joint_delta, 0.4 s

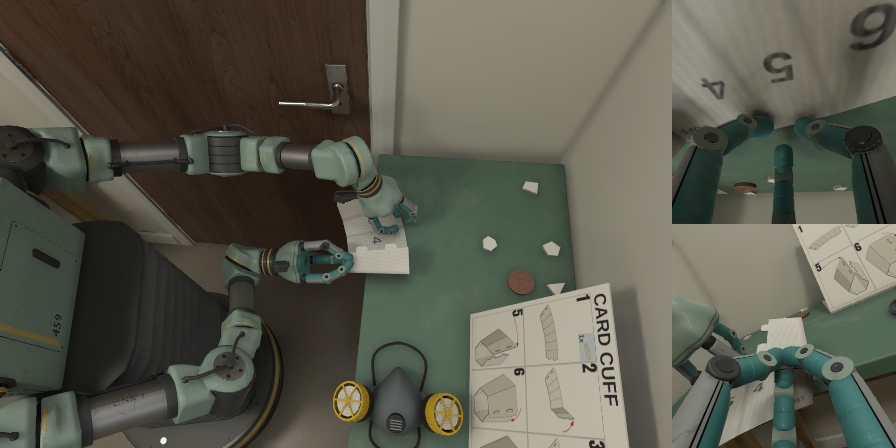R joints 56 -8 -110 76 18 -134 -54, 570 80 52, 98 -16 12, 1 -56 -83, 0, tips 0 -6 145, 5 2 145, -6 4 146. L joints 56 18 -38 69 70 -101 -20, 695 172 20, 41 -13 -90, -16 96 -21, 22, tips 0 19 146, 17 -10 146, -16 -10 146. Torso joints 339. Base. Camera 593 -250 927, -4 43 -90, 99 -10 -9

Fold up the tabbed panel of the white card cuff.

R468521554519416517700541t500527480i467483467m534480466 L497500500496498505496504t500505502i500500500m500500500 B500500500
